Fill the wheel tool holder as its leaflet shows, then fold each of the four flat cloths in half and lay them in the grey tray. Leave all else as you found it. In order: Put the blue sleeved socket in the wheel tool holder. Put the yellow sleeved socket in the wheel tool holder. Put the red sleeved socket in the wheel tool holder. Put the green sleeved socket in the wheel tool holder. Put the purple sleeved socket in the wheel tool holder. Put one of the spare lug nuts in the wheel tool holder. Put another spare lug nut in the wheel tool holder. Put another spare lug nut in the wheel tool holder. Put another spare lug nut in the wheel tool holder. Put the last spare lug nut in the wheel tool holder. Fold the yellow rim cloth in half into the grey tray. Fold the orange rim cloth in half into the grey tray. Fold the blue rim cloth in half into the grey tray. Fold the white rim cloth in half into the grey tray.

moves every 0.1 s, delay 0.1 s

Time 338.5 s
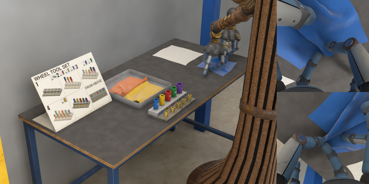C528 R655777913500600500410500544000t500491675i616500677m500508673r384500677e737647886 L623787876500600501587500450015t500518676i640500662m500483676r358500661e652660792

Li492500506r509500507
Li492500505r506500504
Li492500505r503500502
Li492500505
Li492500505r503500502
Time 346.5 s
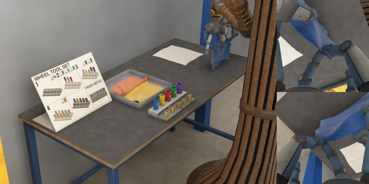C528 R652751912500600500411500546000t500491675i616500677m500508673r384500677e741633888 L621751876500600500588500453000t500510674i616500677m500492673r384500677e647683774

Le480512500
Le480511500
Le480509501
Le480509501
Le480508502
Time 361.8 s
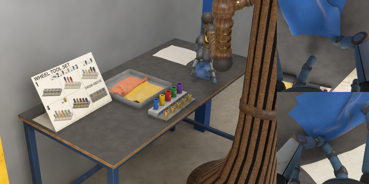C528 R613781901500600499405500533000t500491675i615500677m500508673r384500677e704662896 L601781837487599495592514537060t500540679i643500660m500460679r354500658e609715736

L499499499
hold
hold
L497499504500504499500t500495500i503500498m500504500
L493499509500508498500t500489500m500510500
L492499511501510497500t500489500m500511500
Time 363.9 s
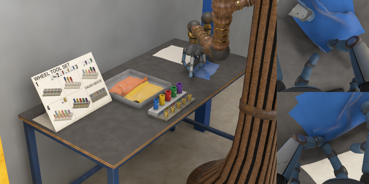C528 R613781901500600499405500533000t500491675i615500677m500508673r384500677e705662896 L589781857505600499597495477036t500528679i645500658m500472679r356500660e608709756

hold
hold
L500500499
L500502499500501500500
L500503500
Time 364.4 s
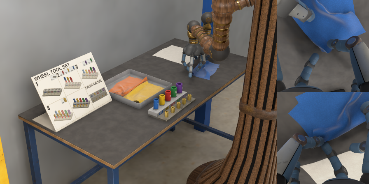C528 R613781901500600499405500533000t500491675i615500677m500508673r384500677e705662896 L589781858505600499597495476036t500528679i645500659m500472679r354500658e608709756

L500503500500501500500
L499504500500501500500
L499505500500501500500
L500506500500502500500
L500506500
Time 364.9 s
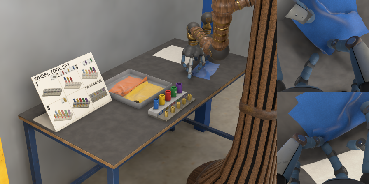C528 R613781901500600499405500533000t500491675i615500677m500508673r384500677e705662896 L589784858505600498596495474036t500528679i645500659m500472679r354500658e607708757

L500505499500501500500
L500503498500501500500
L500502498
L500502498
L501501499500501500500
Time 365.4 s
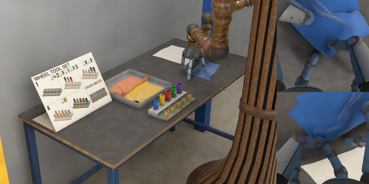C528 R613781901500600499405500533000t500491675i615500677m500508673r384500677e705662896 L588786859505600498596495472035t500528679i645500659m500473679r354500658e607708758

L501501498
hold
hold
Lt500497500i501500499m500502501
L502501498t500495500m500504500
Lt500495500m500504500
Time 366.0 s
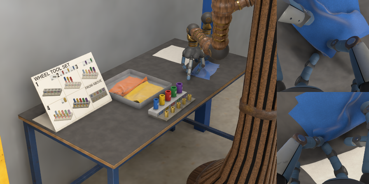C528 R613781901500600499405500533000t500491675i615500677m500508673r384500677e704662896 L588786859505600498596495471033t500526679i644500659m500473679r354500658e607708758

L504502497t500495500i502500498m501506500
L505501496t500495500
L506502496t500495500m501507499
L506502496t500495500m500507499
L506502496t500495500m500507499
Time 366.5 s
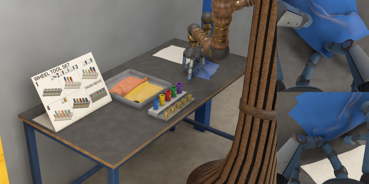C528 R613781901500600499405500533000t500491675i615500677m500508673r384500677e704662896 L590786858504600498596495471021t500518679i644500660m500477679r354500658e608708757

L505501497t500495500m500506500
L504502497t500495500m500506500
L503502497t500494499m500507499
L503502497500500499500t500494500m500508499
Lt500495500m500508499
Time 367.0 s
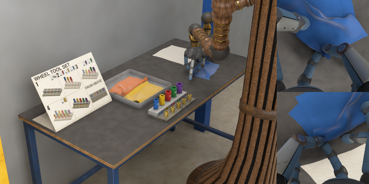C528 R613781901500600499405500533000t500491675i615500677m500508673r384500677e705662896 L591786858504600498596495471007t500510679i643500660m500483680r354500658e608708756

Lt500495500m500507499
Lt500494500m500508498
Lm500509499
Lt500494499m500507497
Lt500490495i500500499m500515491r504500503
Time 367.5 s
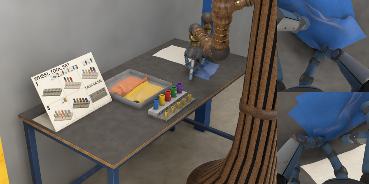C528 R613781901500600499405500533000t500491675i615500677m500508673r384500677e705662896 L591786858504600499596495472000t500506681i643500660m500487682r354500658e608708756

Lt500483491i496500503m500523486r507500506
Lt500483491i493500506m500526485r508500506
Li493500505r508500506
Li495500504r508500506
Li496500503r508500505
